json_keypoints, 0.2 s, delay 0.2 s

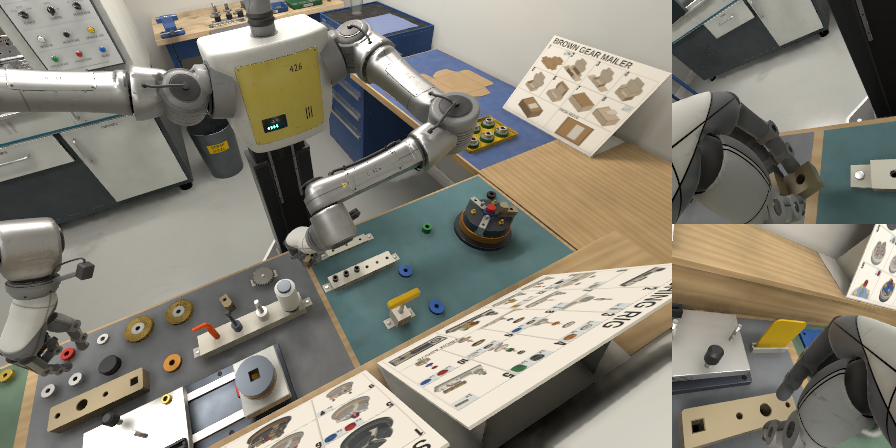R 474 -615 168, 0 1 -100, 71 -70 0, 10, tips 16 33 135, 17 71 136, 7 47 81, -11 43 71. L 430 -116 62, 0 1 -100, 87 49 1, 17, tips 16 -34 134, 26 -67 135, 6 -67 135, -11 -45 63. Camera 897 -240 732, -60 27 -75, 47 88 -6
{"right": {"points": [473.6, -616.3, 288.5, 463.4, -604.5, 168.5, 484.8, -625.8, 168.4], "thumb": [15.6, 32.6, 134.5], "index": [16.8, 71.2, 135.7], "middle": [6.7, 46.9, 80.6], "ring": [-10.9, 43.4, 71.1]}, "left": {"points": [429.3, -116.2, 182.3, 445.7, -106.5, 62.4, 413.6, -124.5, 62.2], "thumb": [15.8, -33.6, 133.8], "index": [25.9, -66.7, 135.2], "middle": [6.3, -66.5, 135.3], "ring": [-10.8, -44.8, 62.6]}}

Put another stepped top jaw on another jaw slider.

{"right": {"points": [473.4, -614.8, 289.6, 463.1, -603.1, 169.6, 484.8, -624.7, 169.6], "thumb": [15.7, 32.6, 134.6], "index": [16.6, 71.6, 135.7], "middle": [6.6, 46.8, 80.5], "ring": [-10.9, 43.4, 71.2]}, "left": {"points": [447.1, -21.0, 215.0, 455.6, -12.8, 95.1, 439.0, -27.0, 95.0], "thumb": [16.8, -52.7, 127.7], "index": [24.3, -56.7, 131.9], "middle": [5.9, -56.6, 131.3], "ring": [-10.8, -45.6, 60.6]}}
